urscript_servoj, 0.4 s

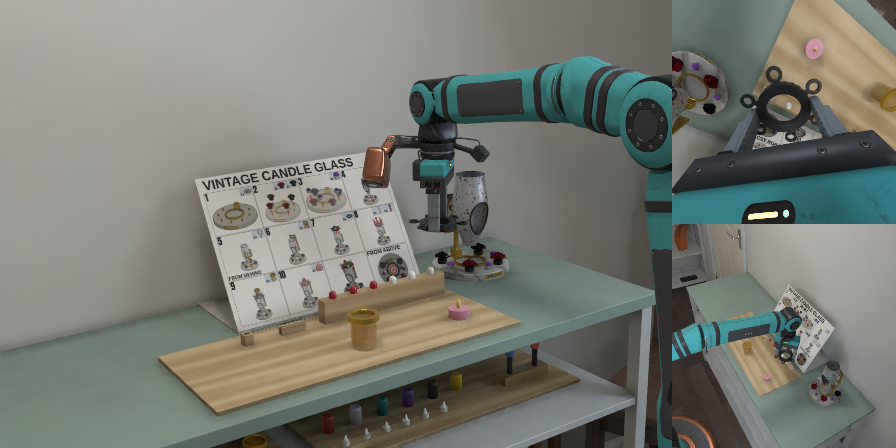R joints -7 5 93 0 82 -46, 703 83 972, 0 1 -100, -80 60 0, 70. Camera -759 833 1424, 90 -34 -27, -36 -93 -4
servoj([-0.1269, 0.0825, 1.6257, 0.0049, 1.4273, -0.8040])
rq_move(93)

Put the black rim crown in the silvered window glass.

servoj([-0.0022, 0.2182, 1.3347, 0.0028, 1.5823, -0.8159])
rq_move(117)
